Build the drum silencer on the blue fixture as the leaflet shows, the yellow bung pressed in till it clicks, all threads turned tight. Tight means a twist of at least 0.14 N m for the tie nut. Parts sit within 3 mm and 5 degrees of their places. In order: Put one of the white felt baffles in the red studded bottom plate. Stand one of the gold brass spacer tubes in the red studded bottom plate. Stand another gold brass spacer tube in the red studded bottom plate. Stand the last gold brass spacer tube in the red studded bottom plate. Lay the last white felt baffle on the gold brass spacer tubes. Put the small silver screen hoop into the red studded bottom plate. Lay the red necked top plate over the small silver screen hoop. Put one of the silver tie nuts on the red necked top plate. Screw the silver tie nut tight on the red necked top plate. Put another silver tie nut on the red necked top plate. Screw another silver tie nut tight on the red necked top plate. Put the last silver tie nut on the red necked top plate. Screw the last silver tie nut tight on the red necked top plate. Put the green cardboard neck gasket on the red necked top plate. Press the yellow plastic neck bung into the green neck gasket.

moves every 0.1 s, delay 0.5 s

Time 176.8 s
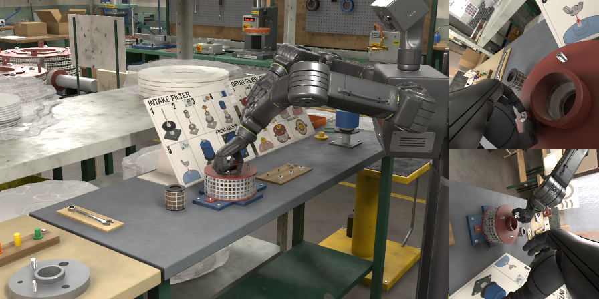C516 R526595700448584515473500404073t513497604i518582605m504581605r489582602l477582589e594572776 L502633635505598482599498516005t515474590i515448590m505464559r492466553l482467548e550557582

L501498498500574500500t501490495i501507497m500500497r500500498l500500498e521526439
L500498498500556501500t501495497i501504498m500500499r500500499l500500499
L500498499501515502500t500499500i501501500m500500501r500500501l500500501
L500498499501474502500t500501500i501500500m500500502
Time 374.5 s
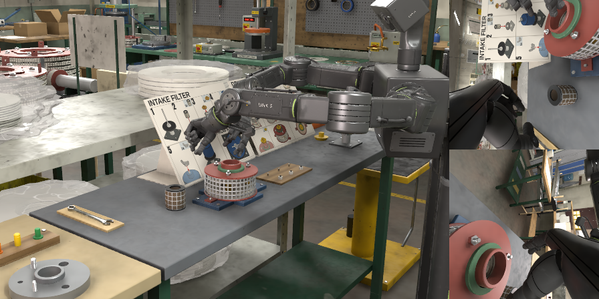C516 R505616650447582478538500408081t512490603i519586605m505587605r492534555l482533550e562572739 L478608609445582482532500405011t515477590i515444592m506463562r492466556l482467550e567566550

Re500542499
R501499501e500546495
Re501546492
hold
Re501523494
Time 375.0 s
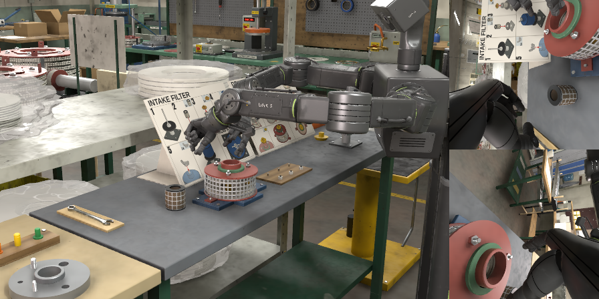C516 R505616650448582478538500408081t512490603i519586605m505589605r492534555l482533550e562573739 L478608609445582482532500405011t515477590i515444592m506463562r492466556l482467550e567566550

hold
hold
hold
hold
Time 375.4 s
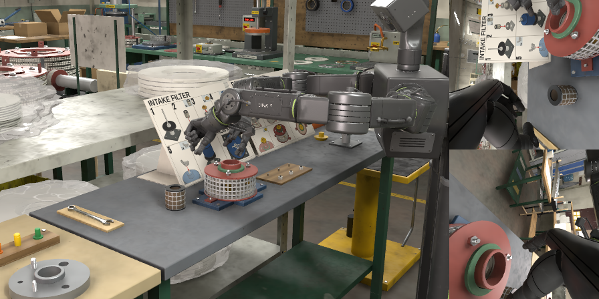C516 R505616650448582478539500408081t512490603i519586605m505590605r492534555l482533550e562585738 L478608609445582482532500405011t515477590i515444592m506463562r492466556l482467550e567566550

hold
R501497513500502499500t501509501i500496500m500494500
R501494527501504498500t501515501i500491500m500489500
R502492546501506497500t500514500i500492499m500488500
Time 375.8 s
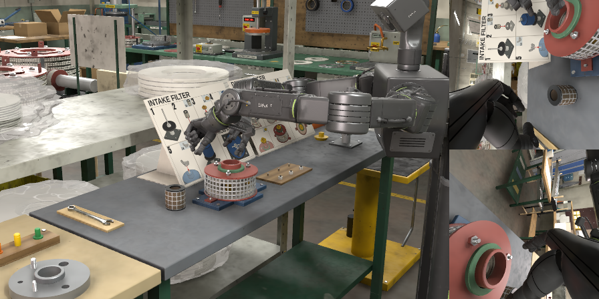C516 R505616650448582478538500408081t512490603i519586605m505590605r492534555l482533550e562591737 L478608609445582482532500405011t515477590i515444592m506463562r492466556l482467550e567566550

R504491560502508497500t500512500i501495498m500488500
R507494569502510496500t500512500i501493499m500488500e525494545
R510497574502511495500t500507500i500489500m500488500
R513500576502512494500i500498500m500499500
R516502576503513494500t500508499i500498500m500499499r500500499l500500499
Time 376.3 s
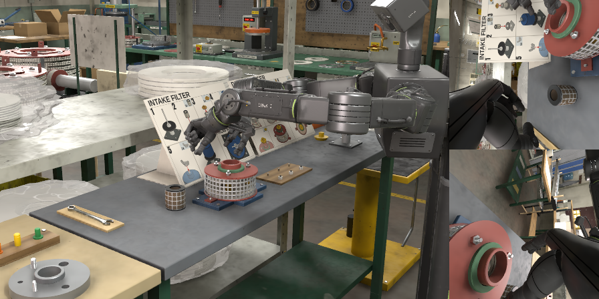C516 R505615652448583479537500407071t513498605i519580607m505584605r492534555l482533550e563591739 L478608609445582482532500405011t515477590i515444592m506463562r492466556l482467550e567566550

R519502576503513494500t500502500i500496500m500497500r499500500l500501500
R522502575502513494500t500501500i500497500m500497500l500501500
R525503575502513494500t500498501r500500501l500500501e547493540
R527503573501513493500t500501500i500499500
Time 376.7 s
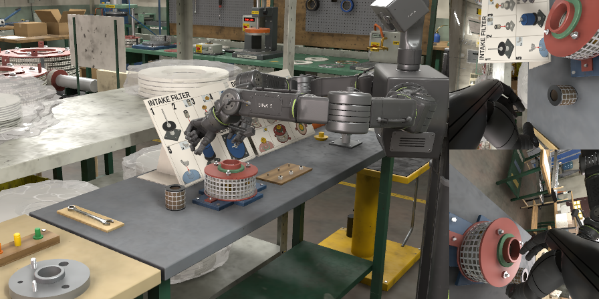C516 R506613671449585485528500404043t513513604i520569605m505568605r492534555l482533550e570589752 L478608609445582482532500405011t515477590i515444592m506463562r492466556l482467550e567566550

R530503572501514493500t500506499i500496499m500497499r500500499l500500499
R532503571501514492500t500499500i500498500m500498500r500500499l500500499
R534503570501515492500r500500501
R536504570501515492500r500500501l500500501
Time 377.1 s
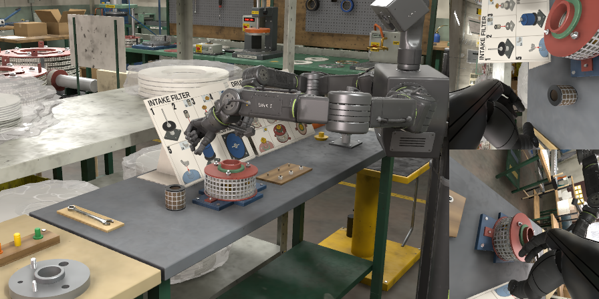C516 R511614694453588494515501401037t513516604i520565605m505565605r491534555l482533550e582589766 L478608609445582482532500405011t515477590i515444592m506463562r492466556l482467550e567566550

R538504568500515492500
R540504568500516492500
R541504566499516492500
R542504566499516492500
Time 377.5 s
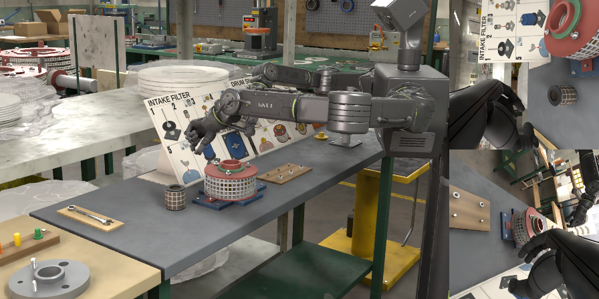C516 R520615717458591501501502400032t513519604i520563605m505563605r492534555l482533550e598587777 L478608609445582482532500405011t515477590i515444592m506463562r492466556l482467550e567566550

R543505565498517492500
R545505564498517492500
R546505563497517492500
R547505562497517493500
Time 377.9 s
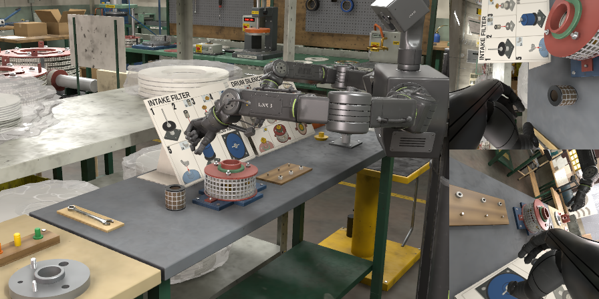C516 R529617735465593507487502401036t513515605i520564605m505563605r492534556l482533550e615583784 L478608609445582482532500405011t515477590i515444592m506463562r492466556l482467550e567566550

R548505561497517493500e541485495
R549504560497517493500
R550504559496517493500
R552505558495517493500
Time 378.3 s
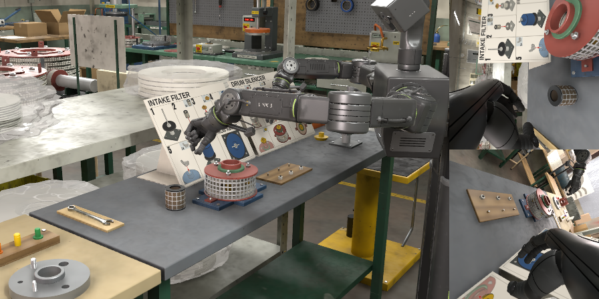C516 R543618758475596510468502405036t513515605i520564605m505563605r492534556l482533550e632578786 L478607609445582482532500405011t515477590i515444592m506463562r492466556l482467550e567566550

R554506557495517493500
R556506555495516494500
R557509552495516494500
R558513549495515495500
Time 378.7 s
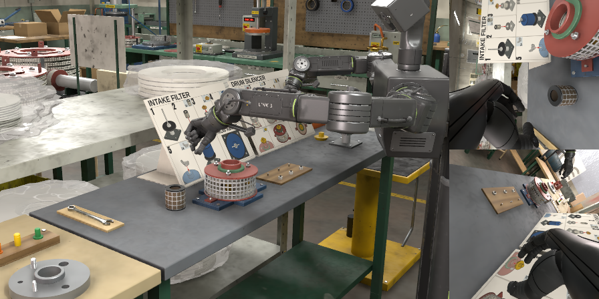C516 R558620777484598511452502412036t513515605i520564605m505563605r492534556l482533550e646572785 L478607609445582481532500405011t515477590i515444592m506463562r492466556l482467550e567566550

R555521543495515496500
R551528537496513496500
R541530528497510497500
R531527519498507498500
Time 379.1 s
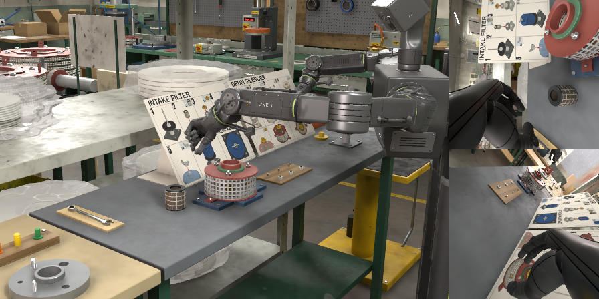C516 R574622795493599507438501422036t513515605i520564605m505563605r492534556l482533550e656569782 L478607609445582481532500405011t515477590i515444592m506463562r492466556l482467550e567566550

R519519511
R510510505500502499500
hold
hold
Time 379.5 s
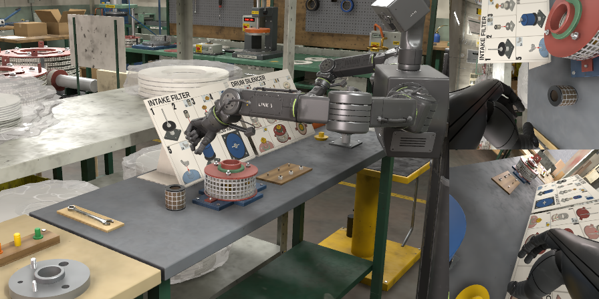C516 R591628809498600502426499433036t513515605i520564605m505563605r492534556l482533550e662568780 L478607609445582481532500405011t515477590i515444592m506463562r492466556l482467550e567566550

hold
hold
hold
hold
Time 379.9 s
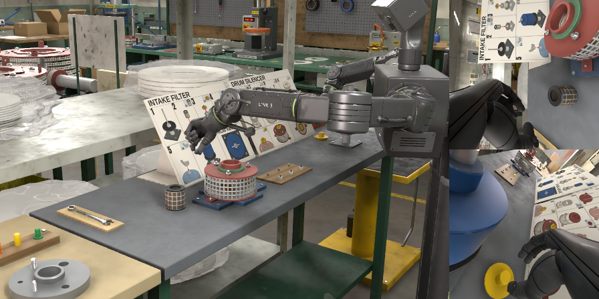C516 R598635814499600500422499437036t513515605i520564605m505563605r492534556l482533550e663569779 L478607609445582481532500405011t515477590i515444592m506463562r492466556l482467550e567566550

R500499497
hold
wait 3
R501510499
R501520499
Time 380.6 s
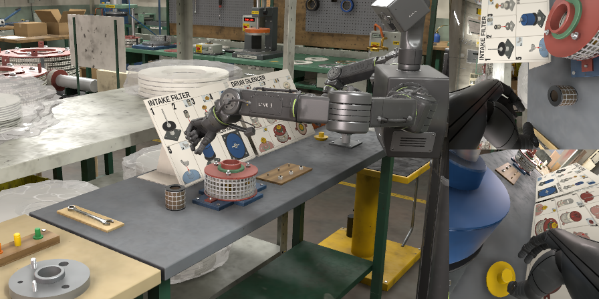C516 R598635814500600500422500437036t513515605i520564605m505563605r492534556l482533550e663569779 L478607609445582481532500405011t515477590i515444592m506463562r492466556l482467550e567566550

R501525499
R501524499
R501521499
R501517499
R501512499
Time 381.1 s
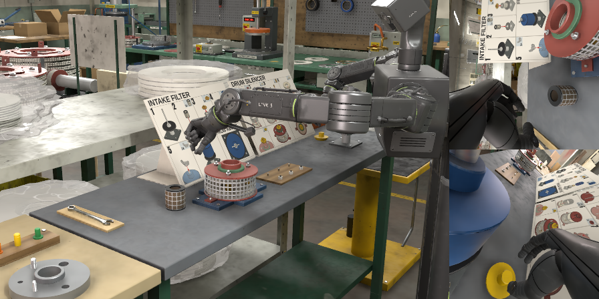C516 R598636813500600500422500437036t513515605i520564605m505563605r492534556l482533550e663569779 L478607609445582481532500405011t515477590i515444592m506463562r492466556l482467550e567566550

hold
hold
hold
hold
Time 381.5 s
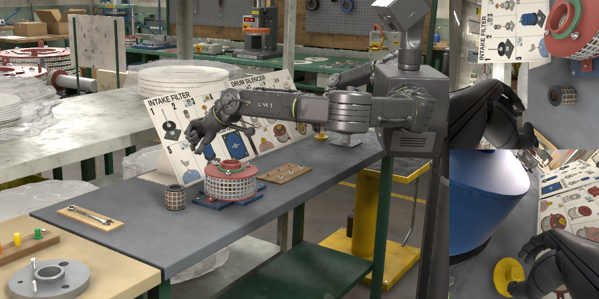C516 R598643813500600500422500437036t513515605i520564605m505563605r492534556l482533550e661571780 L478607609445582481532500405011t515477590i515444592m506463562r492466556l482467550e567566550

Rt500506500i500495500m500495500
hold
Ri500495500m500495500
Rt500504500i500495500m500495500
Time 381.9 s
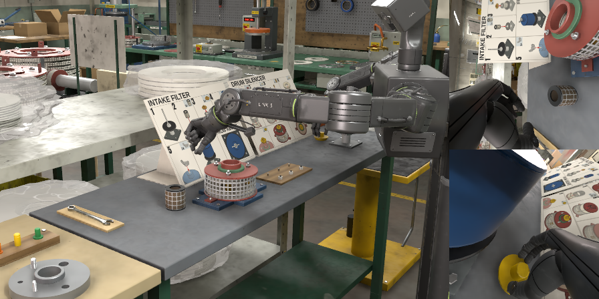C516 R598646813500600500422500437036t513515605i520564605m505563605r492534556l482533550e660572781 L478607609445582481532500405011t515477590i515444592m506463562r492466556l482467550e567566550

Rt500504500i500495500m500496500
Rt500504500i500495500m500495500
Rt500504500i500495500m500495500
Rt500499500i500495500m500501500
Ri500494500m500501500
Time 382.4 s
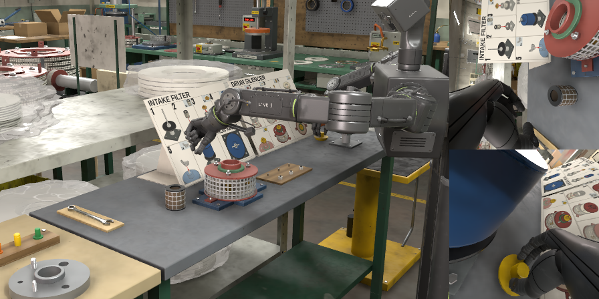C516 R598646813500600500422500437026t513520605i520559605m505559605r492534556l482533550e660572781 L478607609445582481532500405011t515477590i515444592m506463562r492466556l482467550e567566550

Rt500506498i499498499m500497499l501500499
Rt501515496i499497498m500493498r500500498l501500498
hold
Ri499495499r500500497l500500498
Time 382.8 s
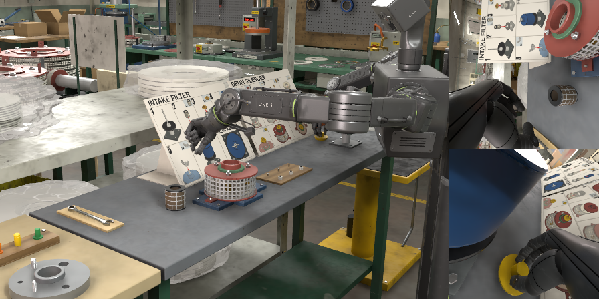C516 R598646813500600500422500437018t513523605i520553605m505554606r492534556l482533550e660572781 L478607609445582481532500405011t515477590i515444592m506463562r492466556l482467550e567566550

Rt501513496i499494498m499493497l500500498
Rr500500498
Rt501514496r500500498l501500498
Rr500500498
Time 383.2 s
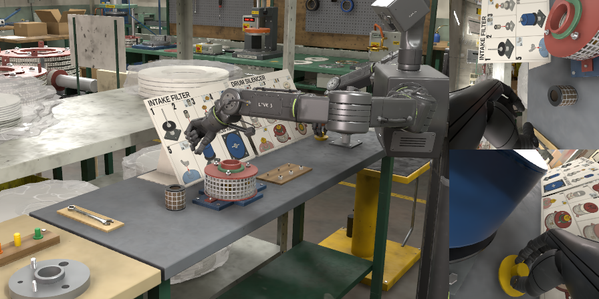C516 R598646813500600500422500437016t512524604i520551605m505553605r492534555l482533550e660572781 L478607609445582481532500405011t515477590i515444592m506463562r492466556l482467550e567566550

hold
Rr500500498l500500498
R501494499
R501487499
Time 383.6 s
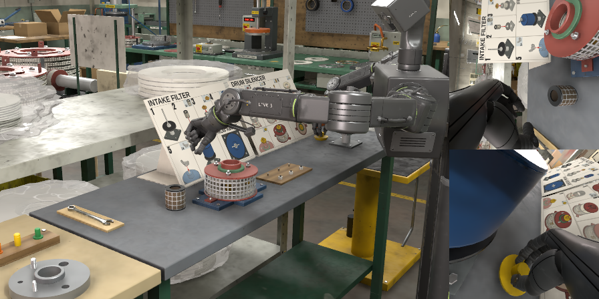C516 R598646813500600500422500437015t513525604i520551605m505553605r492534552l482533547e660572781 L478607609445582481532500405011t515477590i515444592m506463562r492466556l482467550e567566550

R497476497m500493497r500501498l500501499
R492466494
R481460487500499500500
R467457477
R455460467500498500500i499494498m500492497r499501499l500501499
R448465459500497500500t501516495i499493498
